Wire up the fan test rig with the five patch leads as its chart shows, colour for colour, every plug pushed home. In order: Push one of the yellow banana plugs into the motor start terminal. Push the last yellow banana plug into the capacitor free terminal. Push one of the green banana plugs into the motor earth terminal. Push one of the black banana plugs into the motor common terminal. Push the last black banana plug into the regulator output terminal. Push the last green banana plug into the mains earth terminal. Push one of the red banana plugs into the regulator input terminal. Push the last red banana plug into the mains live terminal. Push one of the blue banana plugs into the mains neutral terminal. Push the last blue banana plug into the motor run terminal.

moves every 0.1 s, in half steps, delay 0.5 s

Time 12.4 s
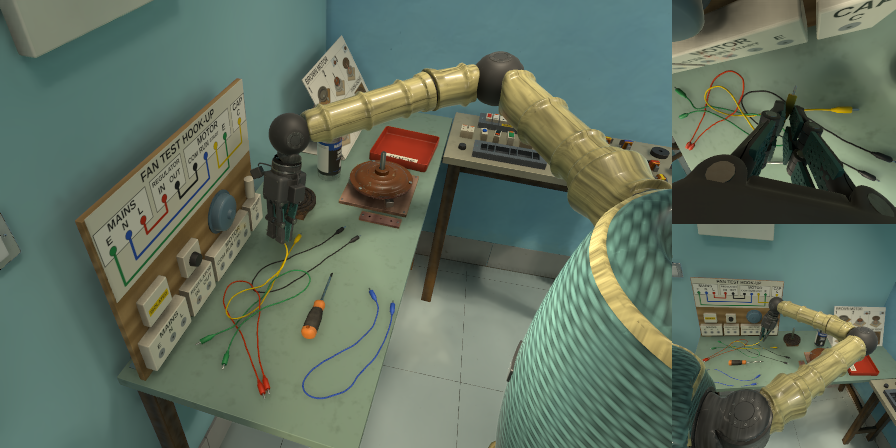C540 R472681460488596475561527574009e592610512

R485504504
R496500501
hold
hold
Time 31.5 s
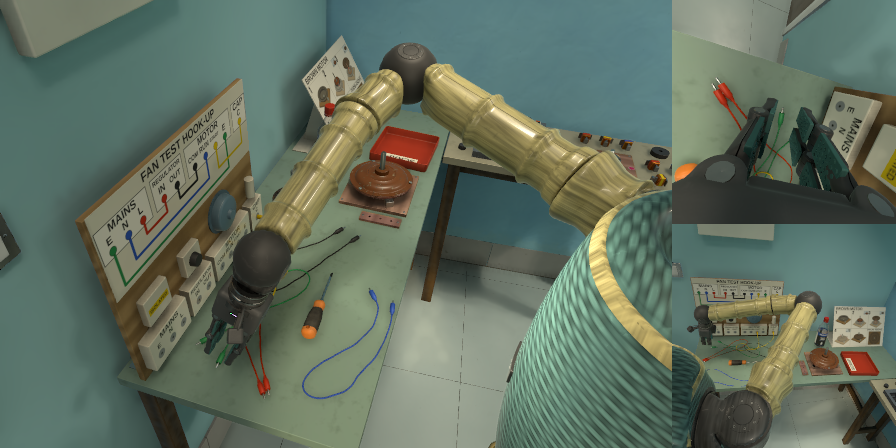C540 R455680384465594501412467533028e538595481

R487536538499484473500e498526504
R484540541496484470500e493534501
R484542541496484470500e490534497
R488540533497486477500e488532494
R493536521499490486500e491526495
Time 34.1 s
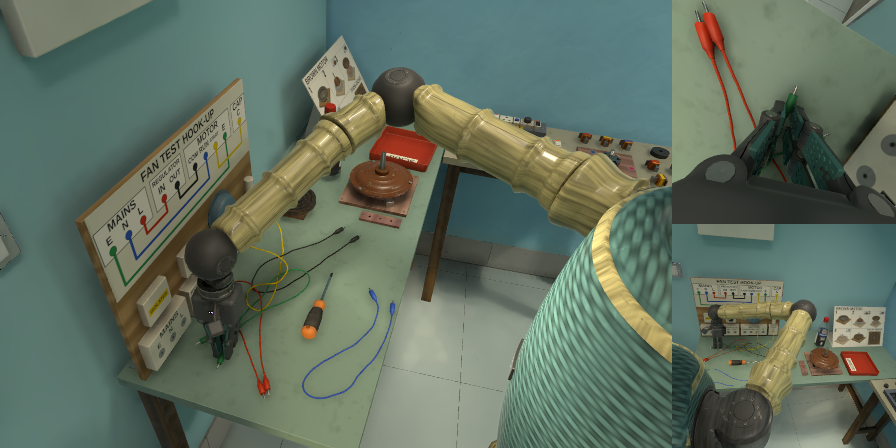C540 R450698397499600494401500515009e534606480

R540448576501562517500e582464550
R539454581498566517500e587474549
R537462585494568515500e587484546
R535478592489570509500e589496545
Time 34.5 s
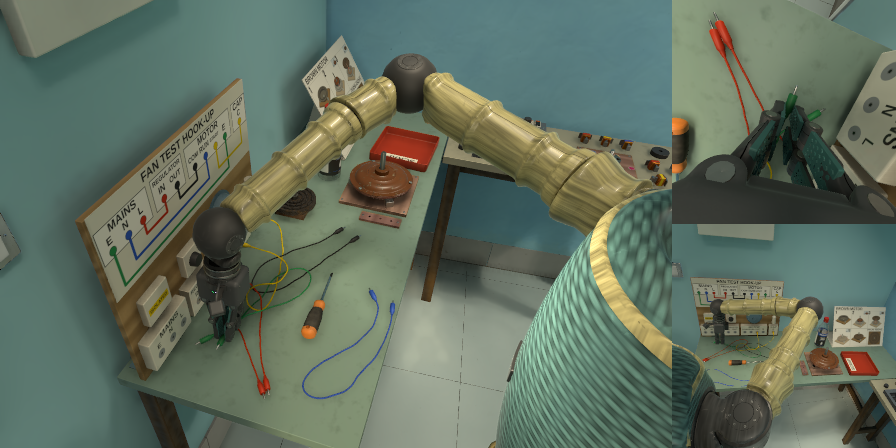C540 R453688402493600496405495530009e541600485

R530492596485570504500e578510538
R524514598483568495500e566520532
R520528596481566489500e549524523
R515536590483562485500e538526519
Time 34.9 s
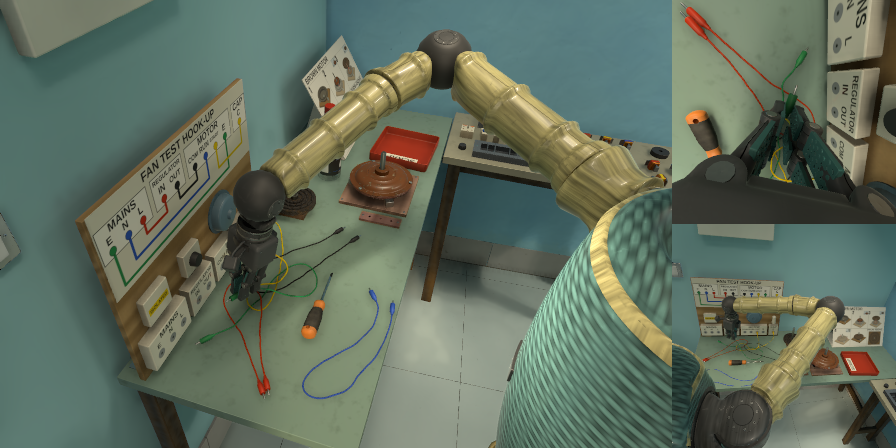C540 R461677419479598503430483569009e559592496

R512536583486556486500e526524513
R508532568489546486500e513518507
R504526553493536488500e505512503
R493520539497524492500e494510499
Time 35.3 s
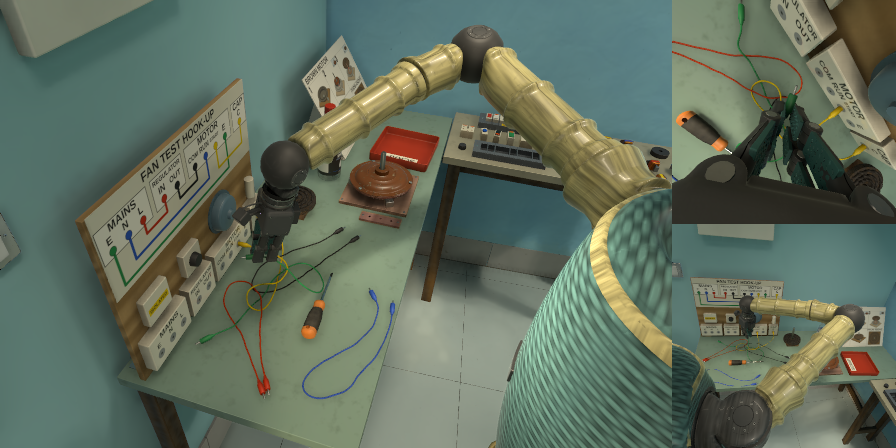C540 R468675440478598504475490596009e576594505

R481514528499514496500
R475510517500508497500
R475508510
R485504504
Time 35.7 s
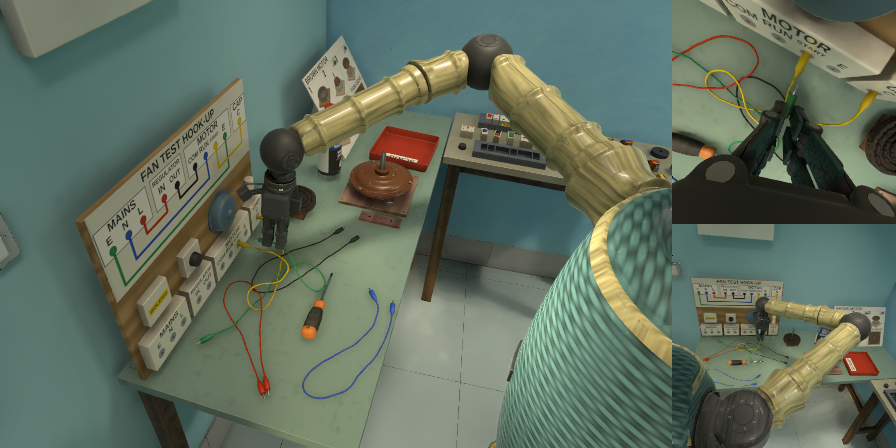C540 R470682458490599499517503599009e583599508

R496500501
hold
hold
hold
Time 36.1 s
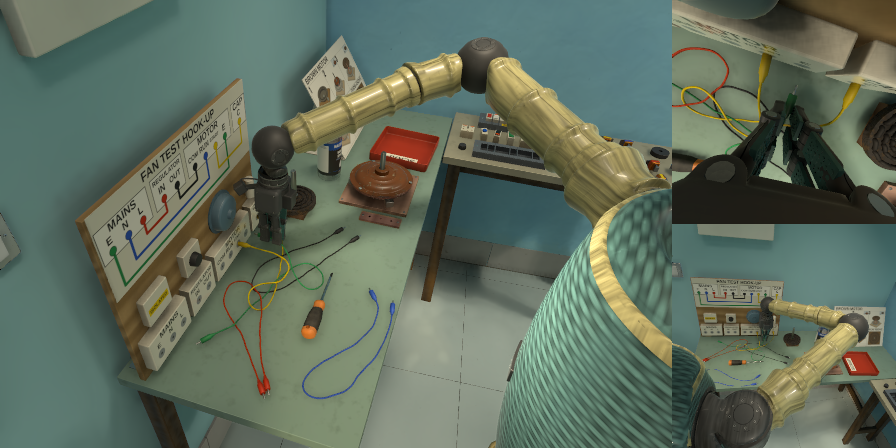C540 R467686465494600498530503595009e580601507

hold
R494498499
R487498500
R486500501
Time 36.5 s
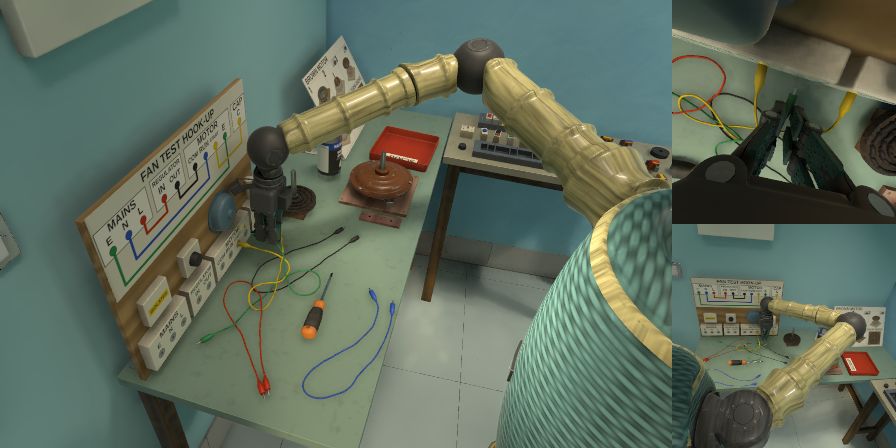C540 R465686465494600498530503595009e578601507

R490500500
R491500502
R491498502500500503500
hold
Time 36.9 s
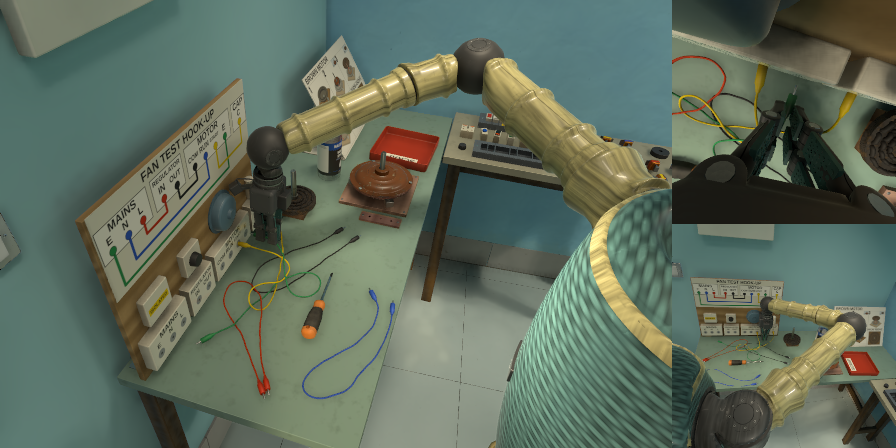C540 R465686465494600498530503595009e578601506

hold
R491500502e497506500
R485500504e490508497
R481498505502502503500e493504498
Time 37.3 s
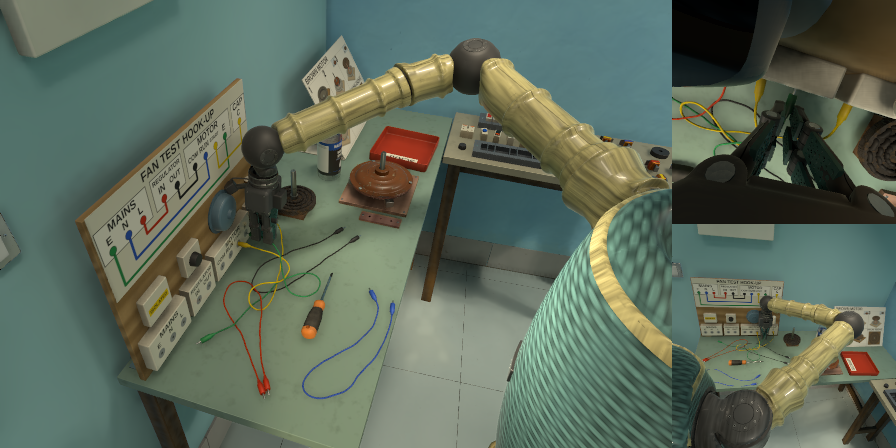C540 R462686466494600498530503595009e576601506

R479500506
R478500507
R478500507502500506500
R476500509
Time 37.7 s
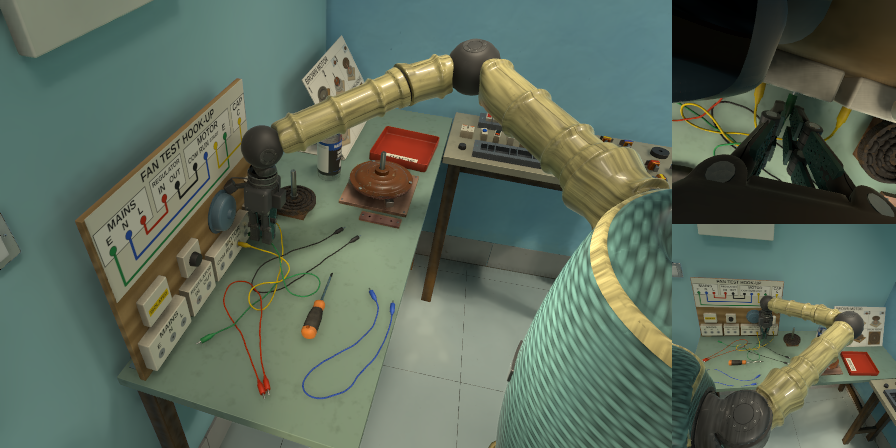C540 R461686466494600498530504595009e576601506

hold
R477500506
hold
hold
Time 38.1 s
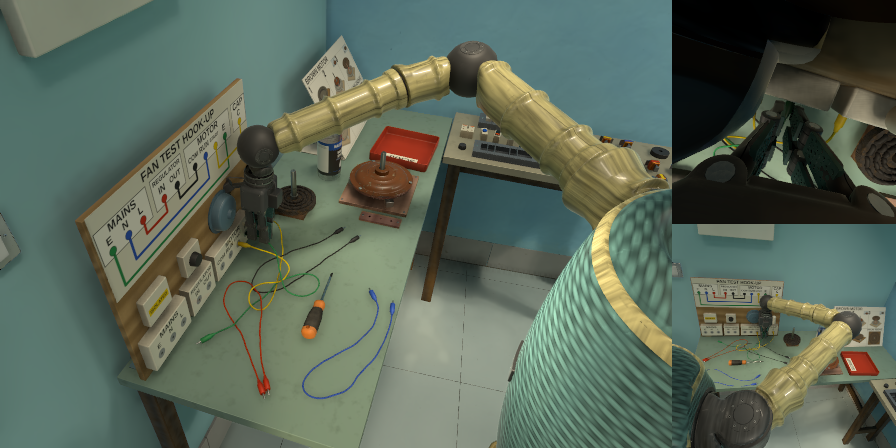C540 R460686466494600498530503595009e574602505

R482500504501500504500
R488500501
R496500501500500503500
R499500498498500501500
R500500497
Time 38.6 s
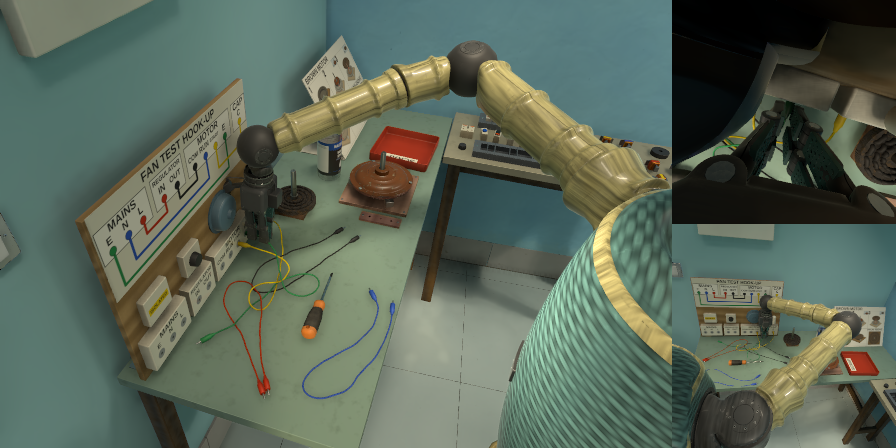C540 R460686467494600499530503595009e574602505

hold
hold
R500500497500500500511
hold
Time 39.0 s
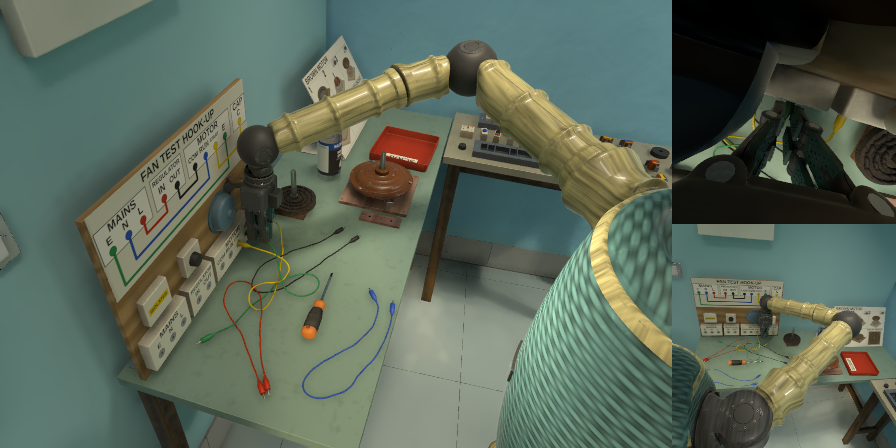C540 R460686467494600498530503595009e574601505

hold
R499498498
R502490499
R506476498
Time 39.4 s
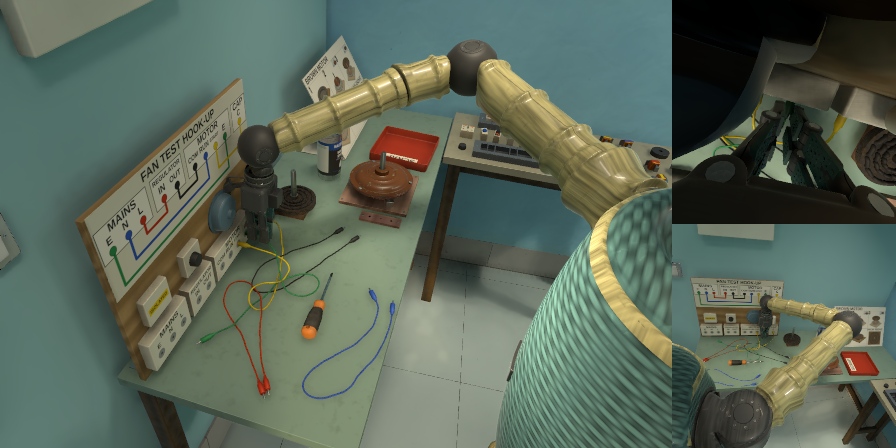C540 R460686467494600498530503595009e574601505

R520464500501508502500e523486507
R538456506502526503500e544484514
R551464516503546508508e563482519
R559478523506562513500e572486520
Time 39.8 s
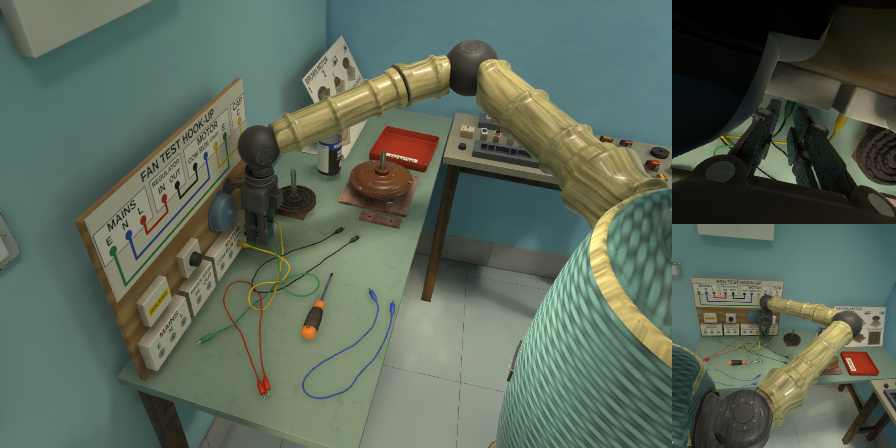C540 R460686466494600498530504595020e574601505

R564492526506572513500e577492520
R565494528502576516500e578496518
R568496528498578517500e582504517
R571498528495580517500e584512516
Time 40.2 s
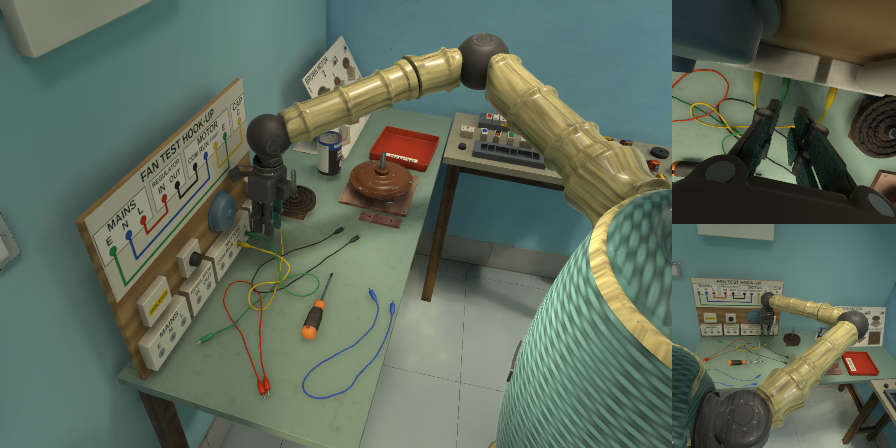C540 R466678467492600501543503590020e580598507

R572500530492582516500e584516513
R572504530490582516500e584520510
R573506531488582514500e585522507
R575508530484584512500e585522504
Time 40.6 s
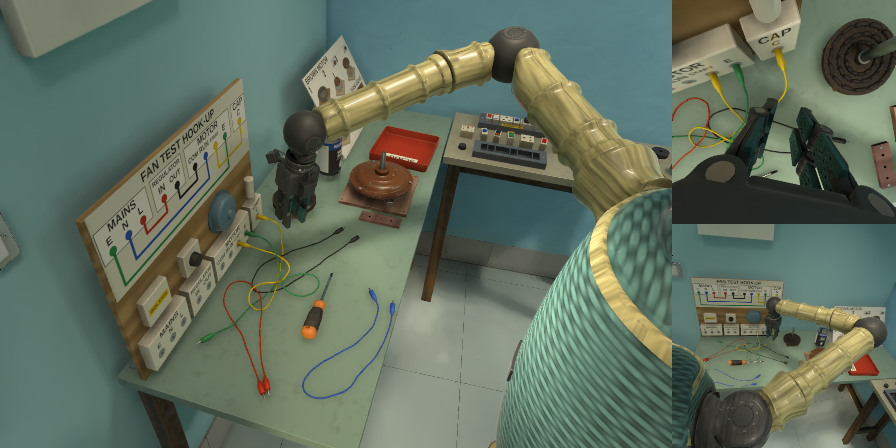C540 R480677473483598511583509555028e597596511

R574508529484582512500e582522501
R571508528485578510500e578522499
R559510523486566508500
R541508516489548506500
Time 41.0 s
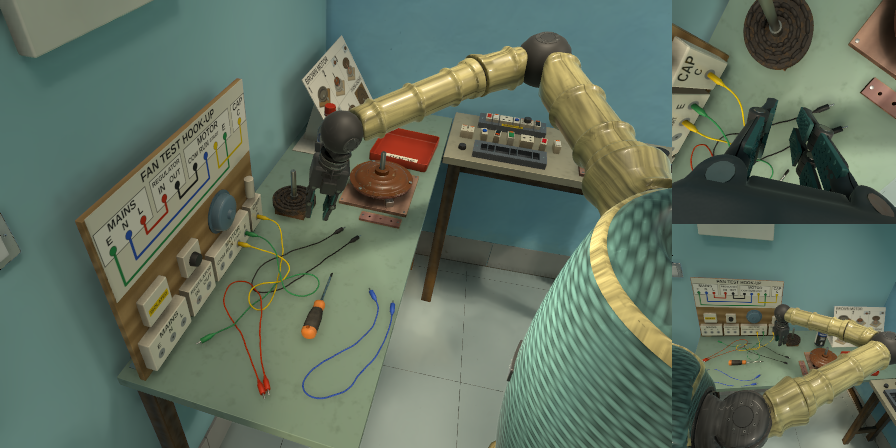C540 R496677480479596516597522497028e616599514

R523504510494528502500
R508500504498512501500
hold
hold
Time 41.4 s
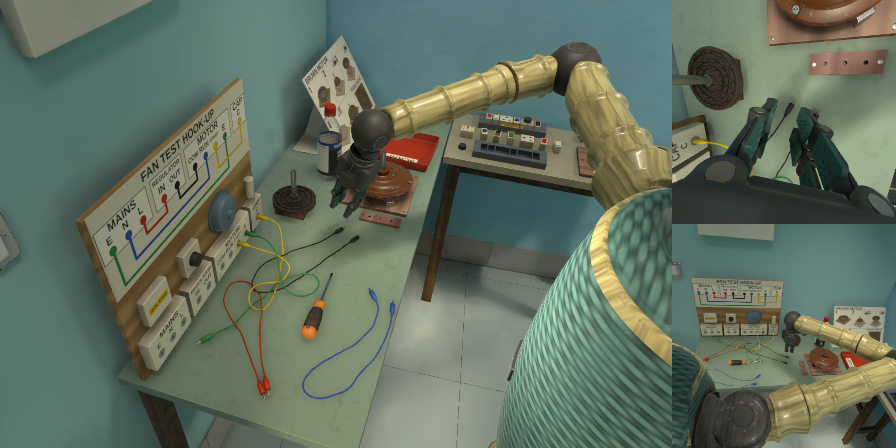C540 R511679487480596517576526440028e634604514

hold
hold
hold
hold
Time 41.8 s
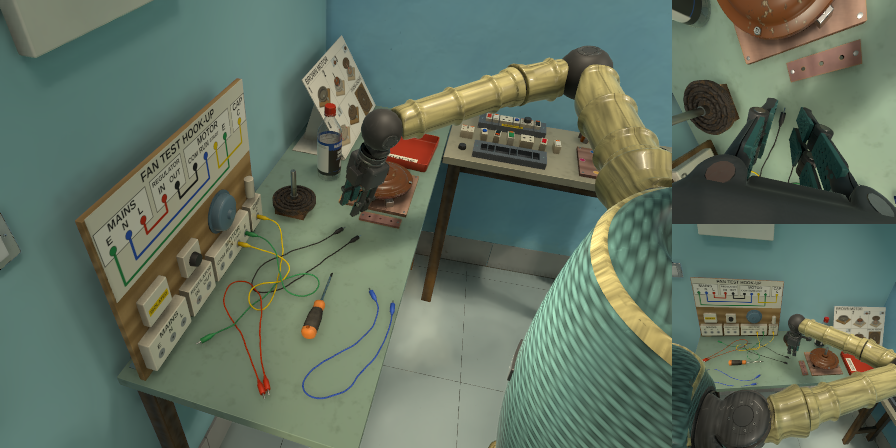C540 R516680488481597517562526426028e641606514

R499498498
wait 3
R491508495498500494500
R479522489493498488500
R464536483491498482500
R455544479488498479500
R454546478487498477500
R458546479488498479500e409508498
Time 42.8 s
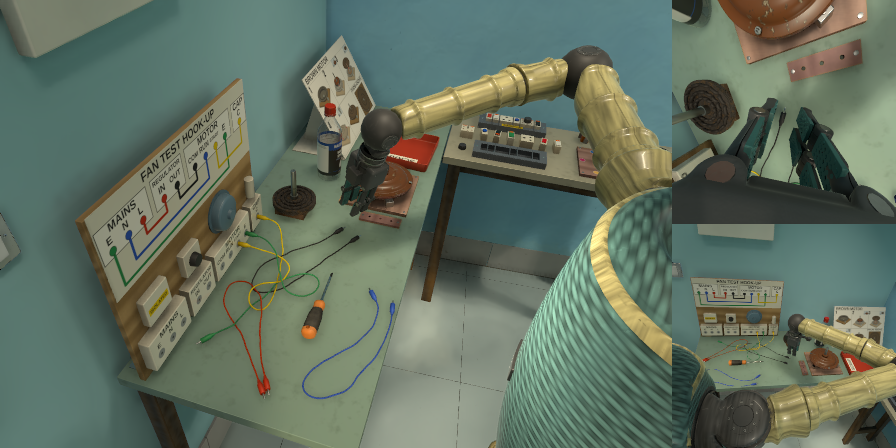C540 R516680488481597517563525426028e640606514

R473542485492498486500
R487538493497498492500
R496524498499500498500
R499516498
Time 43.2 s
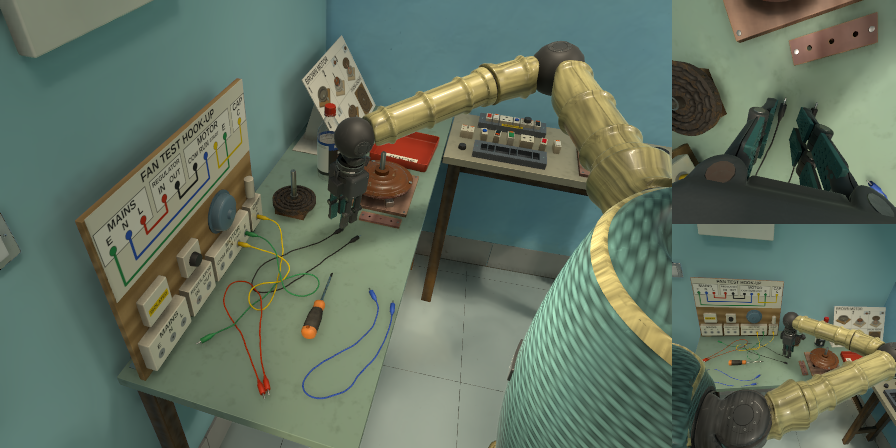C540 R507688485495599509567510426028e625604515

R500512500
R502510499500500500472
hold
R500510500
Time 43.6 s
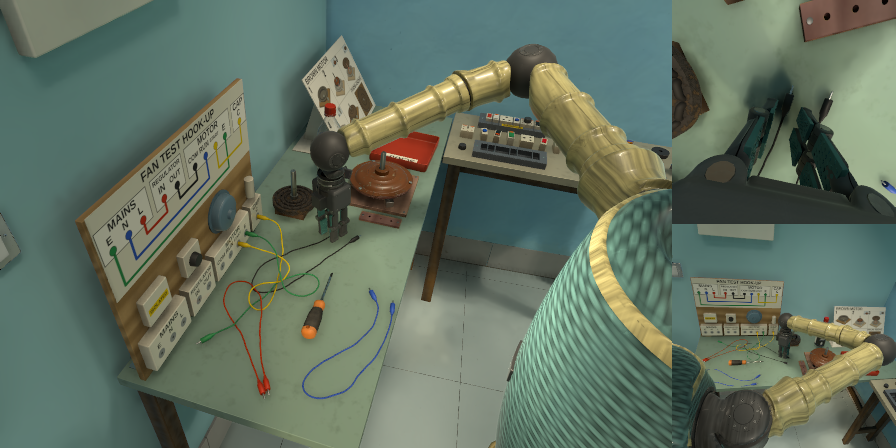C540 R502697482505600504568500427028e611606514

R500510500
R500506500
R500494500
R499476498501496502500e508498501
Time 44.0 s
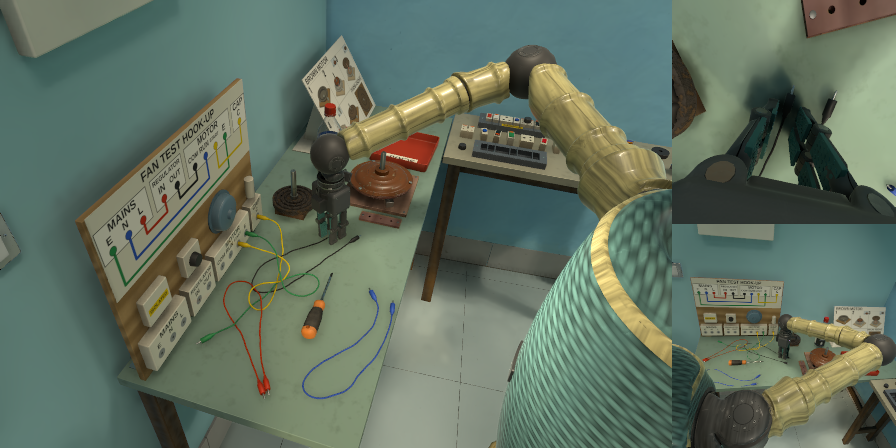C540 R502698482504600504568500426016e610607514

R491452489502486503500
R483440478502474506500
R469440464505454509500
R457446452507438512500e482480496
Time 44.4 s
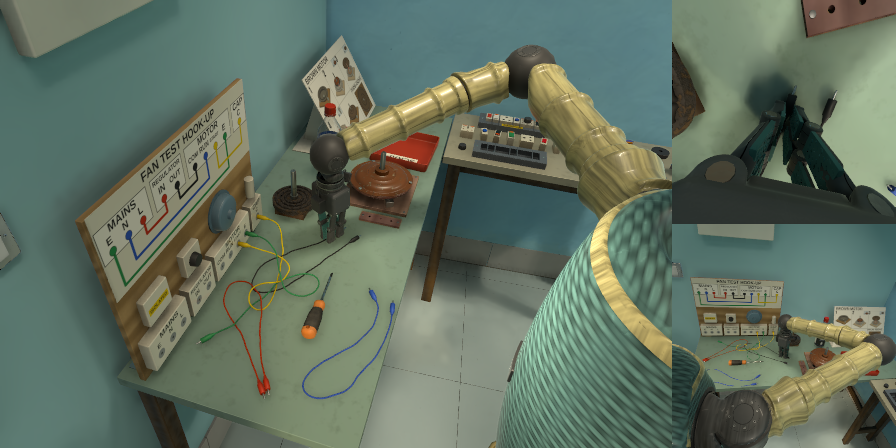C540 R502698482505600504568500426009e610607514

R453448448510432513500e476484496
R452450446511430511500e469480494
R450456443513426510500e463476491
R447466440515424506500e454478490
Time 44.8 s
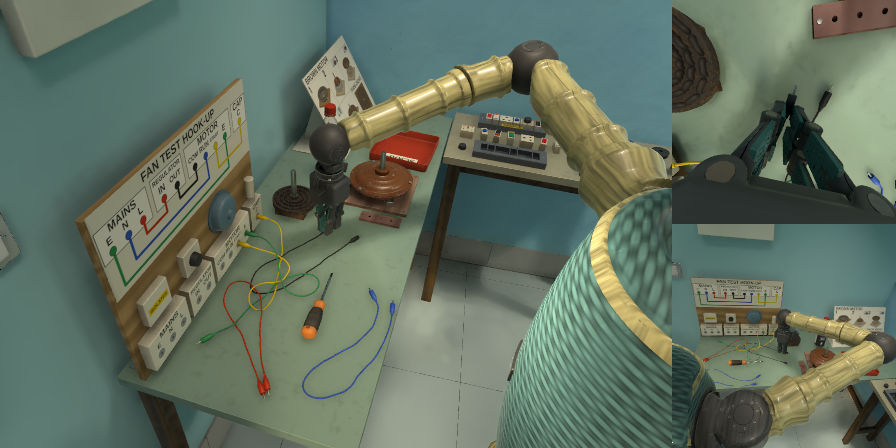C540 R500689479500600506578503437009e610604514

R445478437514420499500e439484487
R444490435513418494500e427484481
R445508434511420489500e419488478
R446522435509422485500e408496471
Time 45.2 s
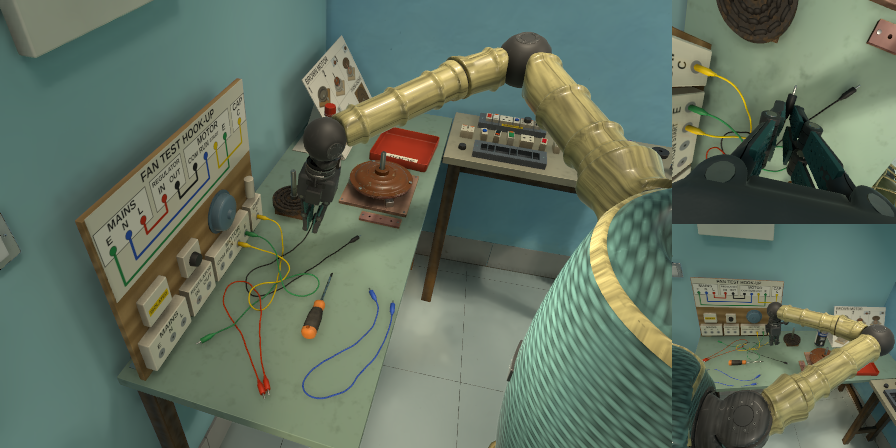C540 R490677468487599510598514485009e605599513

R449534436505424481500e406504468
R450538440502428480500e410512467
R456536448499438483500e421514468
R462528459500450487500e438512473
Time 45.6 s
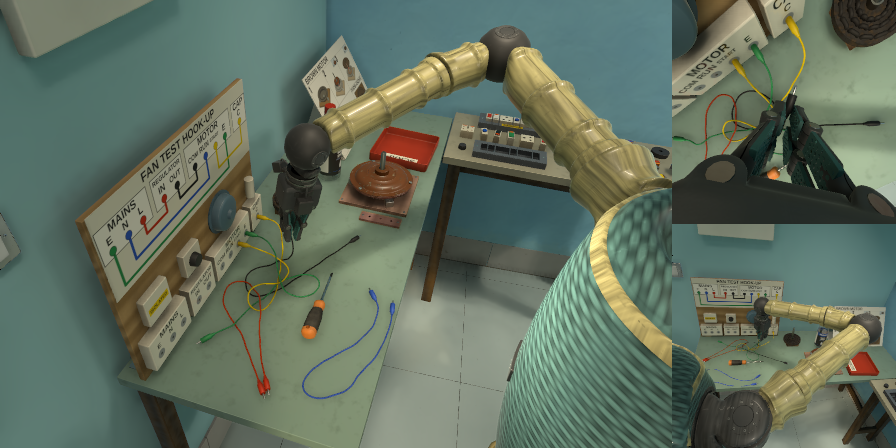C540 R478674454482598511588511545009e591595510

R466522476499466493500e451514477
R464516490499480496500e462512481
R467510500499490498500e474510487
R475508504e483506491
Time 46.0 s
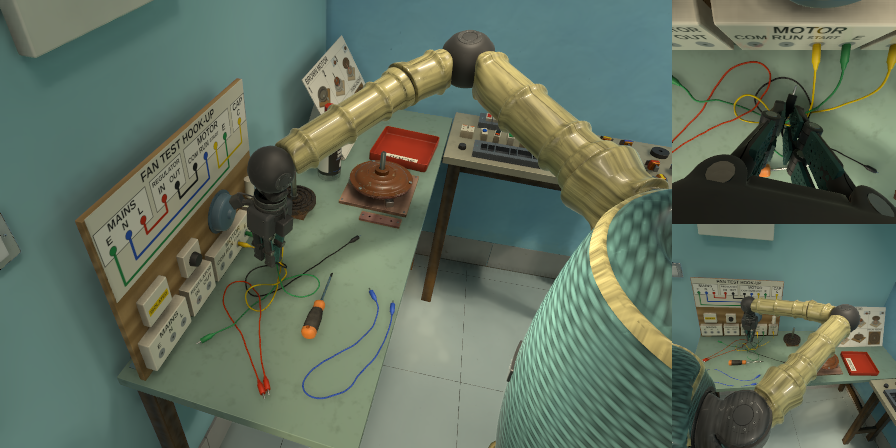C540 R467681441492599507552498586009e571595503

R485502504e492504496
R496500501500500500500
hold
hold
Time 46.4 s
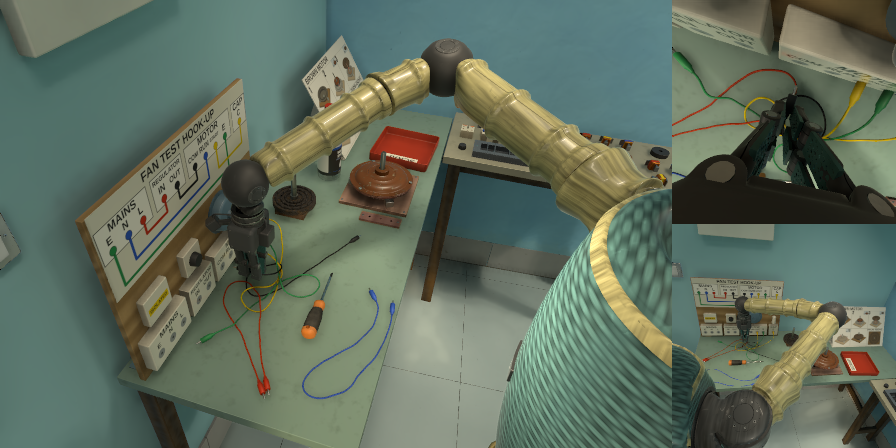C540 R459686436497600505531496595009e559598497

hold
R494498502
R487500503
R487500503
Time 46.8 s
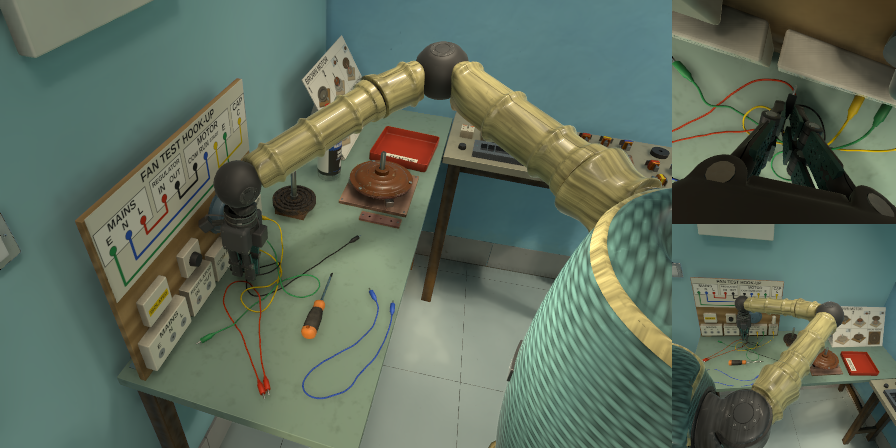C540 R456686437497600505530497595009e557599496

R490500503501500502500
R491498505
R491500502
hold
hold
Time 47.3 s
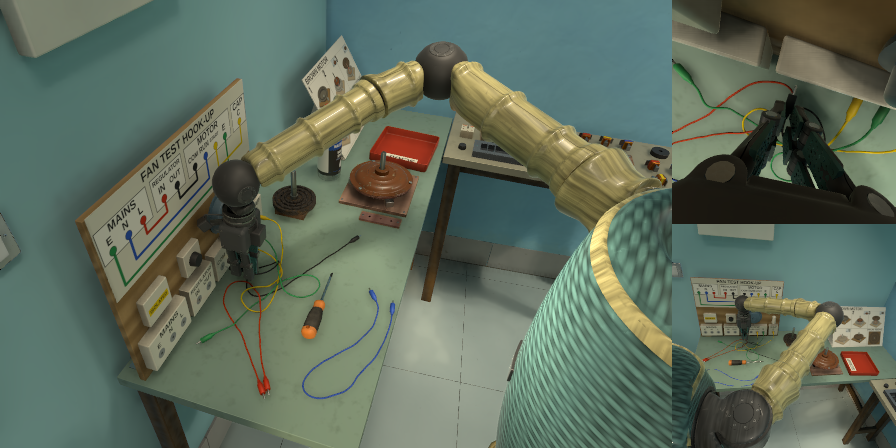C540 R455686437497600504530497595009e556599496

hold
hold
R491500502
R485498504501500502500
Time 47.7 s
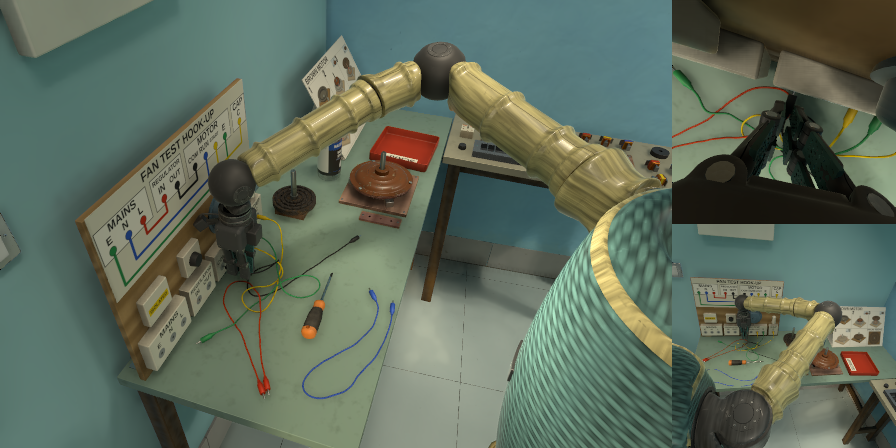C540 R453686438496600505530497595009e555599495

R482498506
R478498507501500504500e496506498
R476498509e496506498
R476498509502500506500e495500497
Re495498497
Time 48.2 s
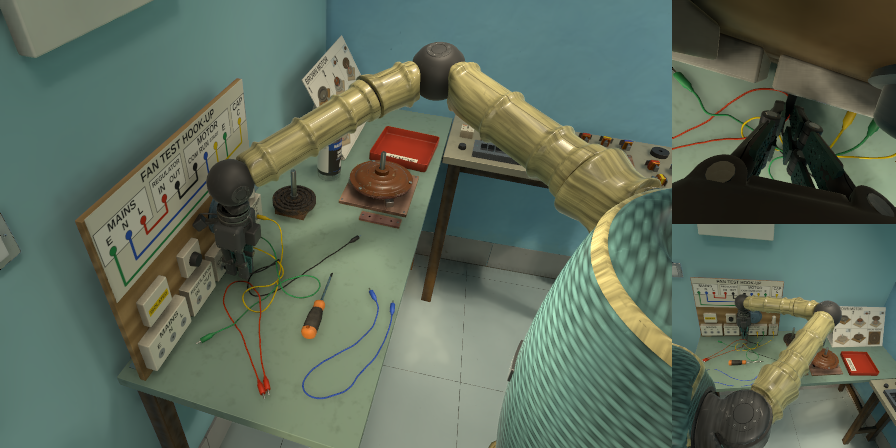C540 R452686438497600505530496595009e555599495

hold
R476498509
hold
hold
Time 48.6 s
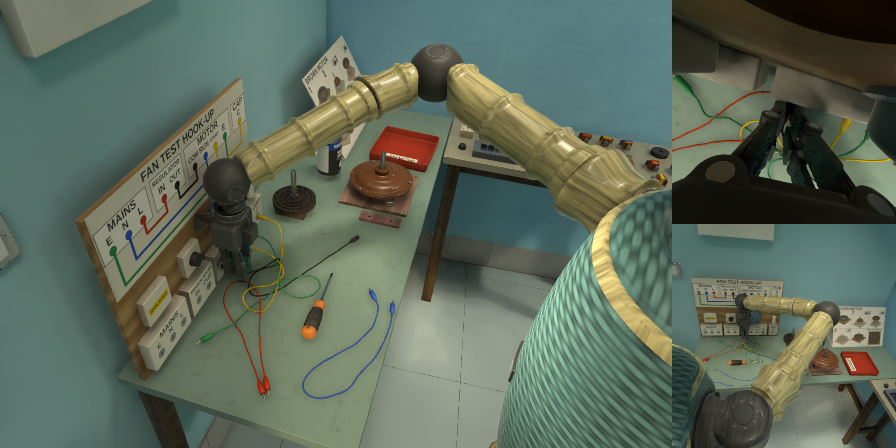C540 R451686439497600505529496595009e554600494

R482498506
R488498504501502504500
R496498501
R500498500500500503500
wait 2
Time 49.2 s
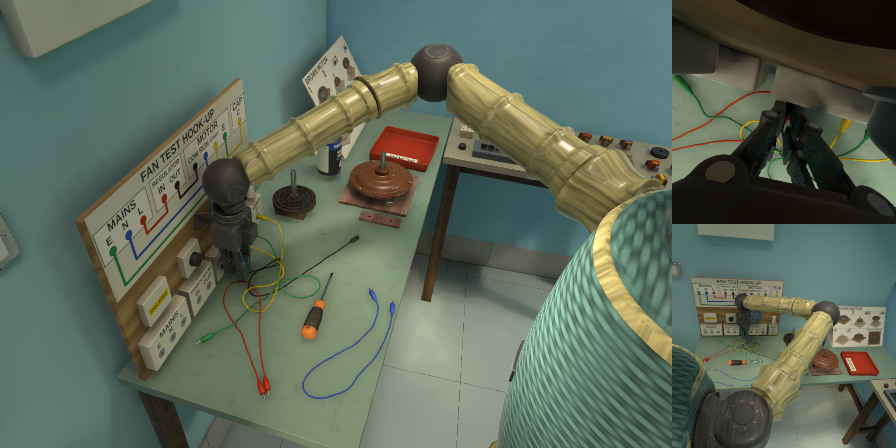C540 R451686439498600505529496595009e553600494

R499498498500500500511
hold
hold
R502500499
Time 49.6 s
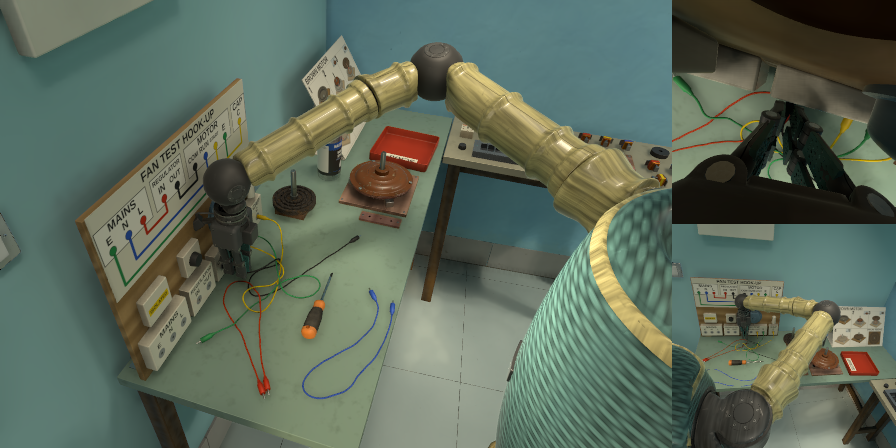C540 R451686439497600505530496595009e554599494

R503492498
R508478497e508494504
R517464499501506502500e520484509
R532456505501518504500e538478519
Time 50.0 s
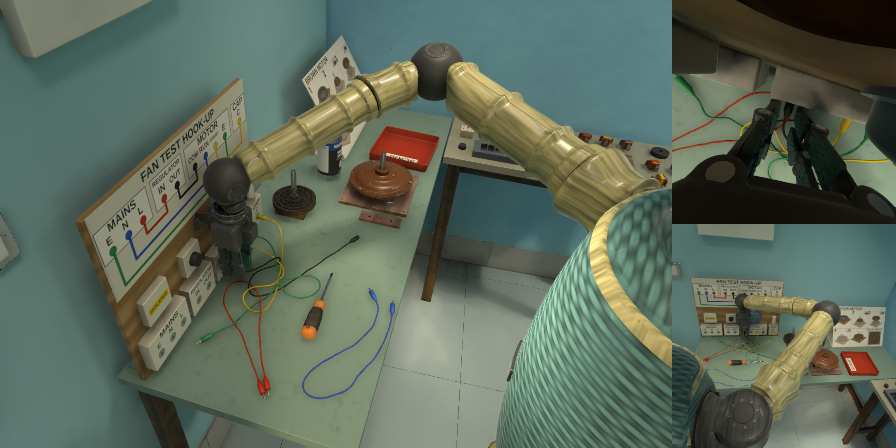C540 R451686439497600504530497595020e554599494

R550462519502534509508e558476528
R569478535503554513500e582482540
R581488548501568517500e599492544
R585490553499572521500e609496544
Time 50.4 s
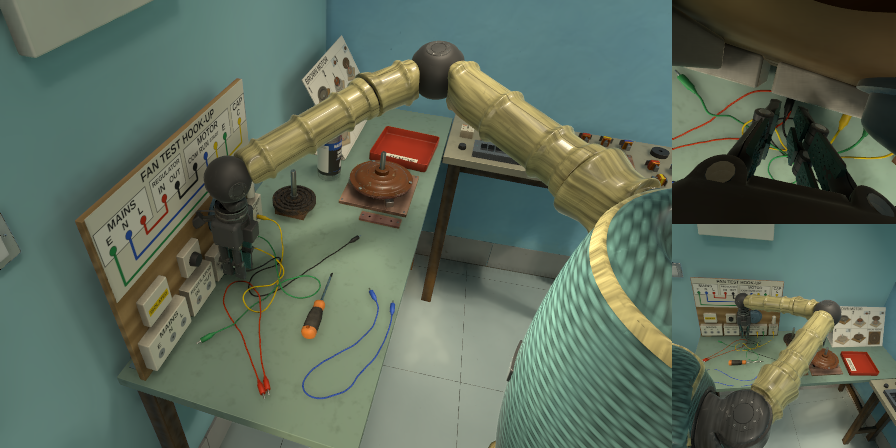C540 R452684438497600505530497595020e555598495

R588492553498574520500e611502540
R589494552494576518500e613510536
R588498553491576517500e613518530
R589502555490576516500e614522525
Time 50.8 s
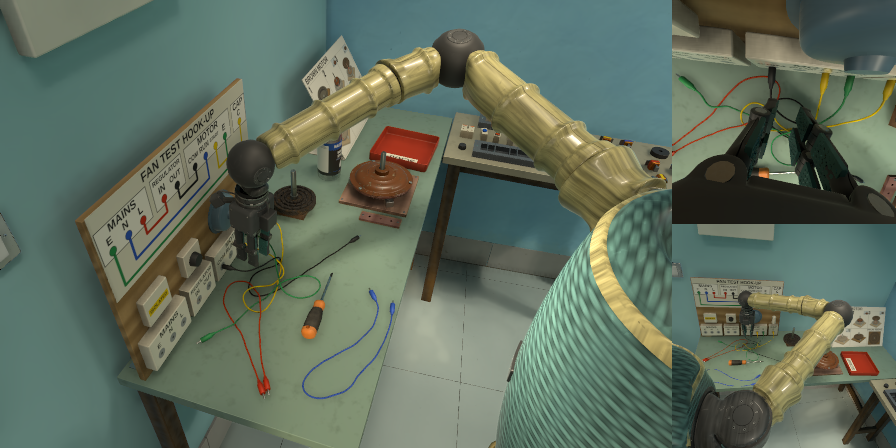C540 R462677442491599508553498585029e567594501

R591506553487576513500e615524519
R589508552486574511500e612526513
R589510552487574510500e614530509
R591512553487574510500
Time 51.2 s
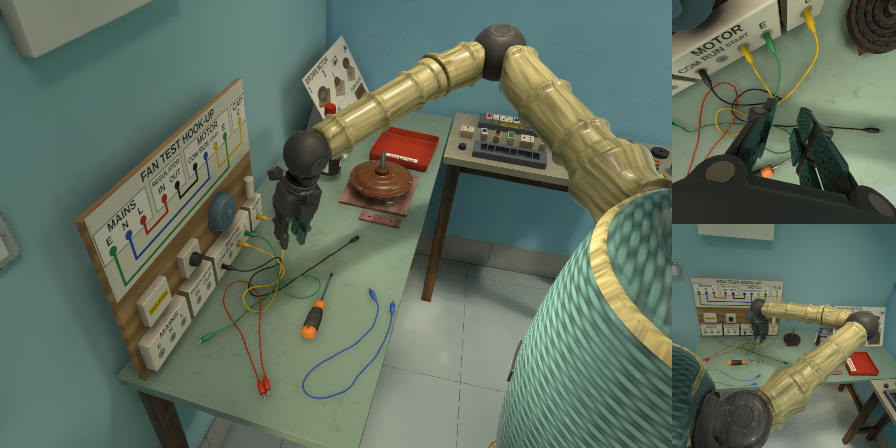C540 R481675454482597513589511544028e592594510

R584512548486570508500
R573510541488562507500
R556508532491548505500
R539506523494534502500
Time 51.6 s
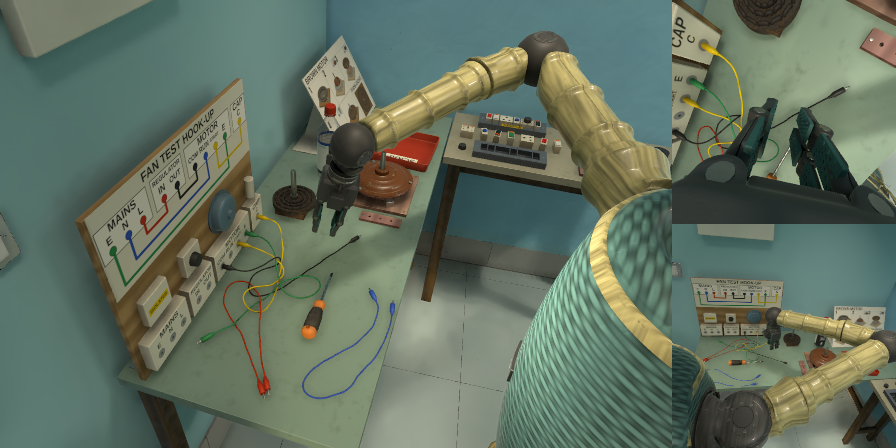C540 R501676466479596515596523487028e617600514

R523504513497520500500
hold
hold
hold
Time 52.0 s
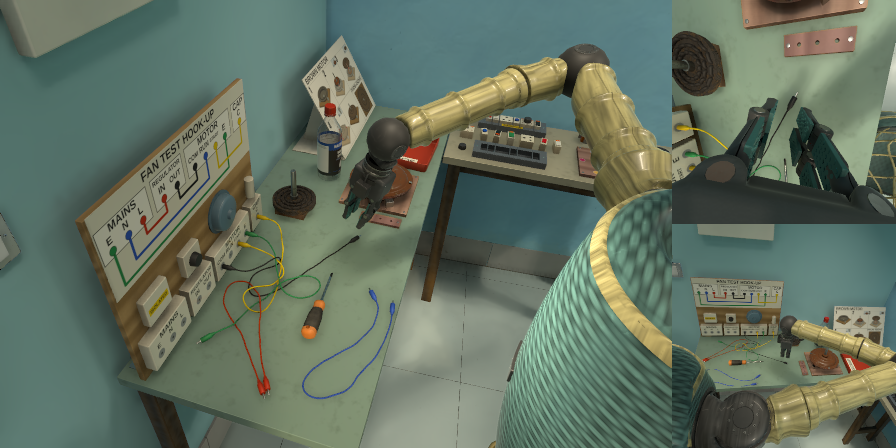C540 R519679477480597516575526439028e640606514

hold
hold
R489508496496500495500
R479522489494498489500
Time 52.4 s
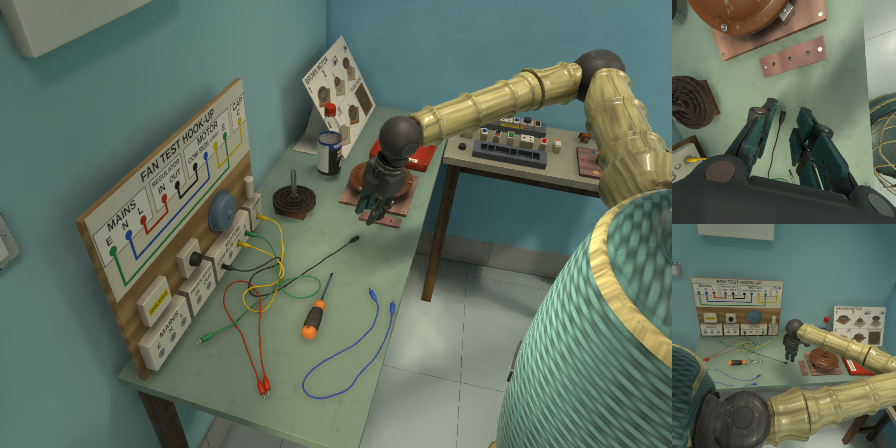C540 R525680480482597517563525426028e647607513

R465536484491496482500e427496511
R457546481488496479500
R455548479488498479500
R460544481490498480500
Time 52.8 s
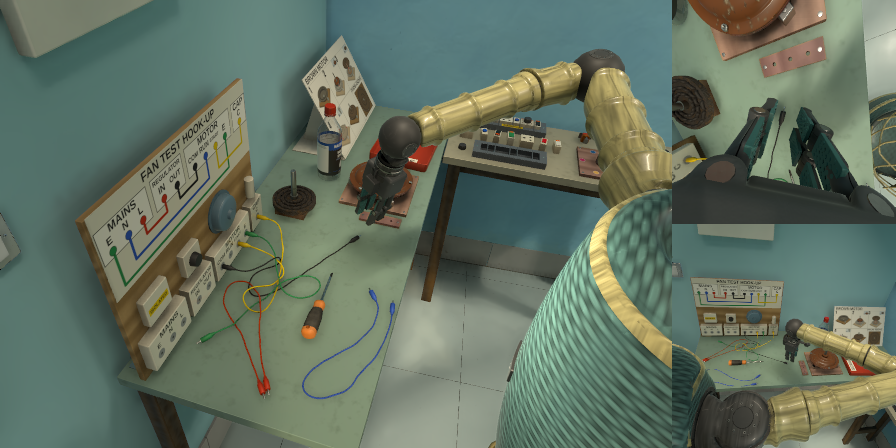C540 R525680480482597517563524426028e647607513

R474540487492498486500
R488536494497498492500
R498526497
R499516498
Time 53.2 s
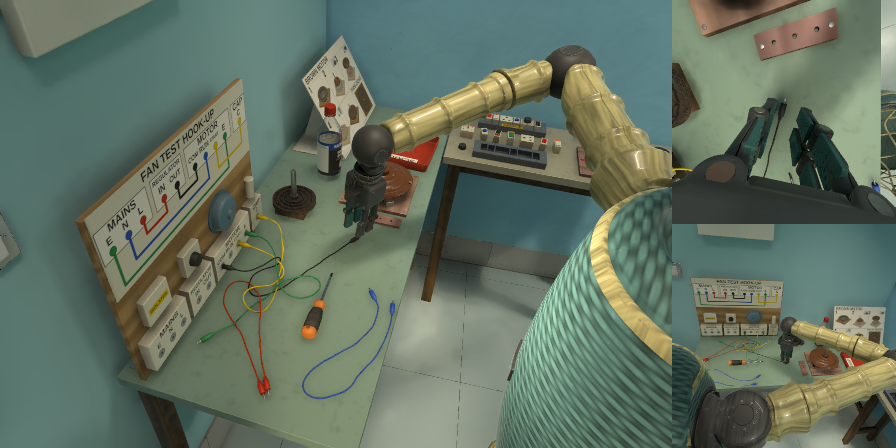C540 R517688477496600509567509426028e632606515

R499512498
R500510500500500500472e504510502
R502510499500500500500
hold
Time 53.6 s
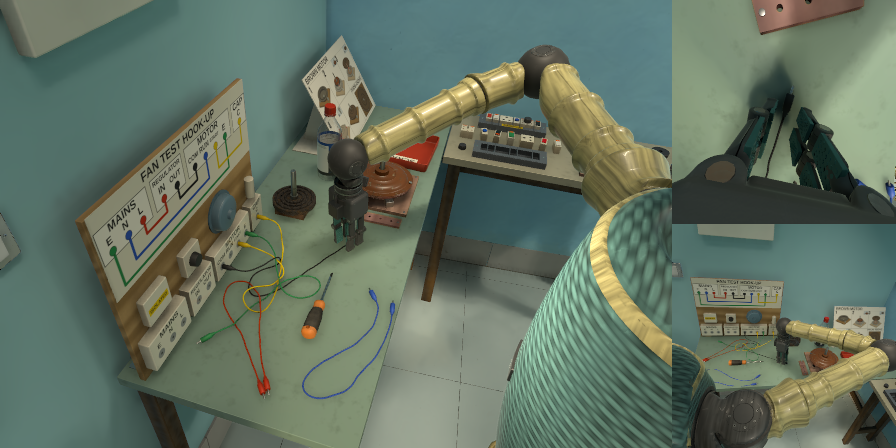C540 R512697475505600504568500427028e618606515

R500510500
hold
hold
R500506500
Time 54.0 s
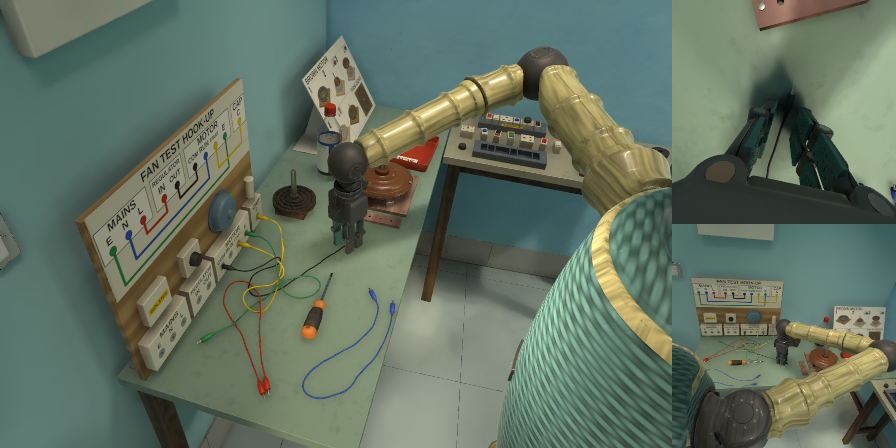C540 R512698475504600504568500427026e617608515

R500494500
R499476498500498500500
R489454489501488504500
R478440479502476506500
R461444464505460509500e478482497
R447450452507446515500e469486496
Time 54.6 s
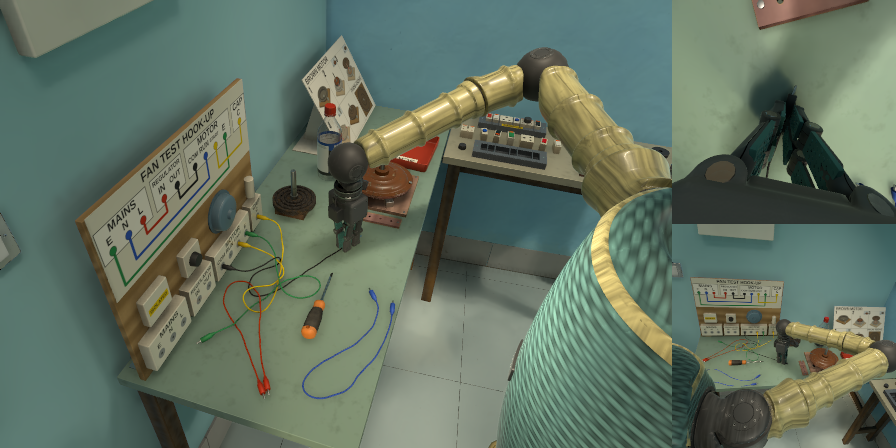C540 R512699474504600504568500427009e617608515

R442454446511438517500e463482496
R441452445512434516500e461480495
R439456439513430513500
R435462437511428511500
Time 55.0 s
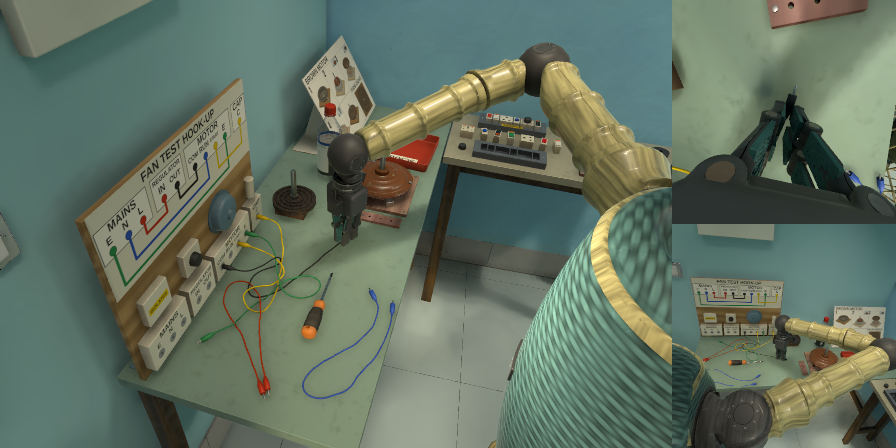C540 R510690472501600505575502434009e617604515

R432474434511428507500e437482488
R430486433508426504500e429490485
R430500433504426502500e428496483
R435510434499428498500e430502482
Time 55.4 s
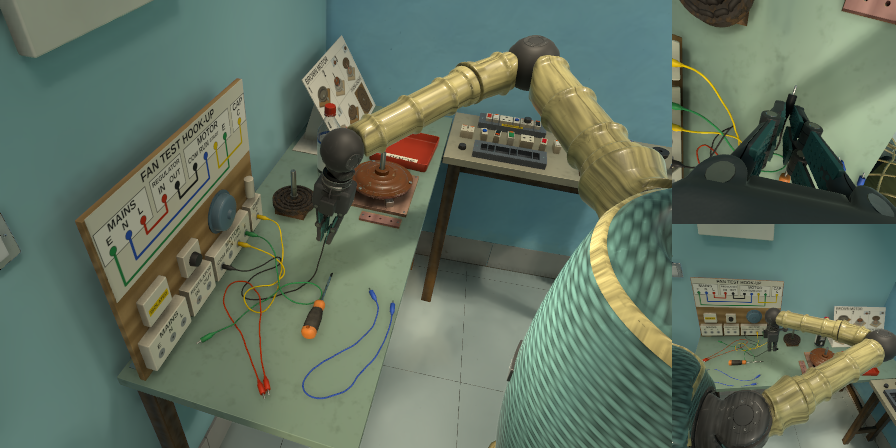C540 R498680461487599510595515474009e609601514

R440520437495432497500e432514482
R443528441492436496500e435526482
R445532444489438496500e438534483
R446534448488442497500e438536480
